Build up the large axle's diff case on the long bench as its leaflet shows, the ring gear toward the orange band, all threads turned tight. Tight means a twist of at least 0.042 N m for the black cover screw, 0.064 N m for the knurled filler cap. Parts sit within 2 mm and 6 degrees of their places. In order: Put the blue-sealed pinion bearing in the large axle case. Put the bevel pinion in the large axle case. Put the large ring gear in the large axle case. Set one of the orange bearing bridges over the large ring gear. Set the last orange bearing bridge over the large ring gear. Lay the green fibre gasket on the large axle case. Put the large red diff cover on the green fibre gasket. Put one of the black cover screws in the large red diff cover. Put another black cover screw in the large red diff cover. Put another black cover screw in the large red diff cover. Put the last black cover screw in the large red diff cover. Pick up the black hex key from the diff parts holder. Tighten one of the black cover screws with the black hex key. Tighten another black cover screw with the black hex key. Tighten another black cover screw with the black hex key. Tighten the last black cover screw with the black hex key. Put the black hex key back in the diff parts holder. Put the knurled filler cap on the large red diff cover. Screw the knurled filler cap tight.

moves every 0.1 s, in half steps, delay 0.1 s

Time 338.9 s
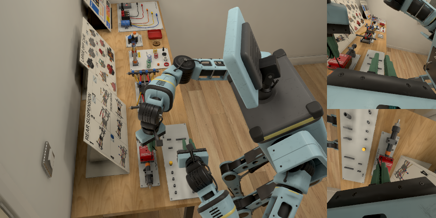C547 R487751427501600499414500449002e519703497 L522740429487528595599501513016e576752322

R499500502500596500500e502488501
R499500502500560500500
hold
R500500500502504501500
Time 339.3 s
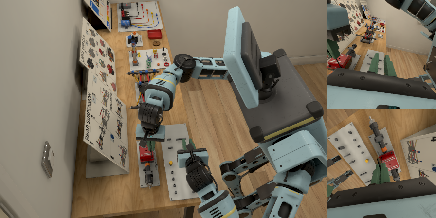C547 R487751427501600499401501510002e519701497 L522740429487528595599501513016e576752322

hold
hold
R499496502
R499492502500492500500
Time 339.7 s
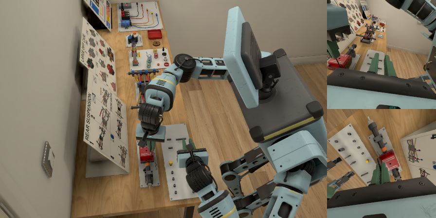C547 R487751427501600499401501512002e519701497 L522740429487528595599501513016e576752322

R500490500500454500500
R500492500502414501500
R500498500502394501500
R501502498500390500500
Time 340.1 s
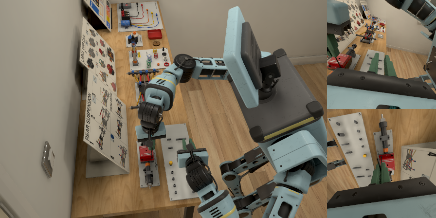C547 R487749427501600500405501469002e519701497 L522740429487528595599501513016e576752322

R501502498500390500500
R500500500500390500500
R501500498500390500500
R498500499500390500500
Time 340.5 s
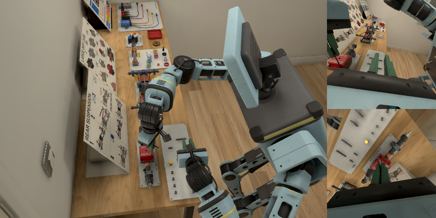C547 R487749427501600500460500409002e519703497 L522740429487528595599501513016e576752322

R501500498500390500500
R501500498500390500500
R501502498500390500500
R500500500500390500500
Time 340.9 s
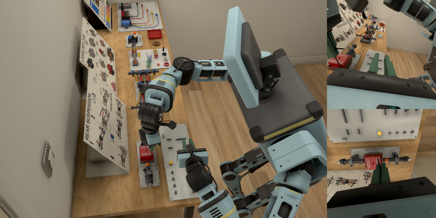C547 R487749427501600500540499409002e519704496 L522740429487528595599501513016e576752322

R500500500500390500500
R500500500500390500500
R502500501500390500500
R502500501500390500500
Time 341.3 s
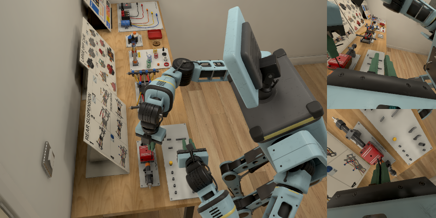C547 R487749427501600499595499468002e519705496 L522740429487528595599501513016e576752322

R500500500500390500500
R501500498500390500500
R503500499500390500500
R502500501500390500500
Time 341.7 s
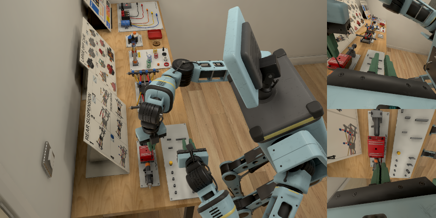C547 R487749427501600499587500549002e518706496 L522740429487528595599501513016e576752322

R499500502500390500500
R499500502502390501500
R500500500502392501500
R500500500500390500500
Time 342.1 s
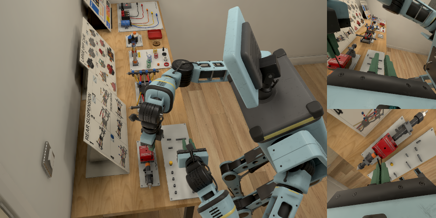C547 R488750427501600500523500597002e518707497 L522740429487528595599501513016e576752322

R500500500500390500500
R499500502500396500500
R500506500500434500500
R500512500500486500500
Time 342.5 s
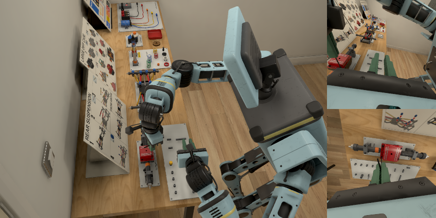C547 R487750427501600499448501586002e518708497 L522740429487528595599501513016e576752322

R500510500500544500500
R500506500501588498500
R500504500501606498500
R501502498500610500500
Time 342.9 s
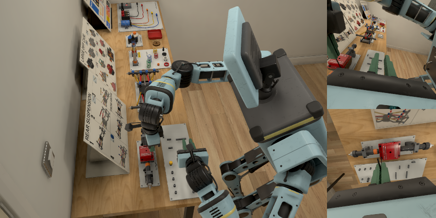C547 R487751427501600499485501599002e518709497 L522740429487528595599501513016e576752322

R501502498500612500500
R500502500500612500500e501494503
R500502500500612500500
R500502500500612500500
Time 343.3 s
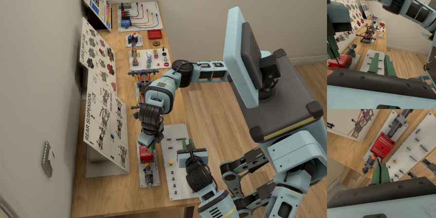C547 R487751427501600500564500577002e518708496 L522740429487528595599501513016e576752322

R500500500500610500500
R500500500500610500500
R500500500500610500500
R498500499500610500500
